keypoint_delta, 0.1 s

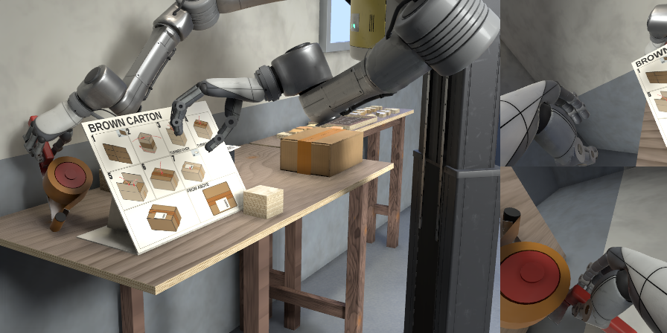R -496 325 1481, -42 72 55, -74 9 -67, 16, tips 16 32 134, 25 66 135, 6 64 134, -11 63 130. L -99 213 1117, -50 86 -4, 86 50 8, 46, tips 13 -19 134, 25 -82 135, 7 -82 135, -12 -83 131. Base. Camera 485, 0 24 97, 100 0 0

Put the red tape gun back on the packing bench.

R497503513515511489534508514t496529489i498486495m499489495r500499500 L500500500504502500496498500t500500500r500500500 B500500500
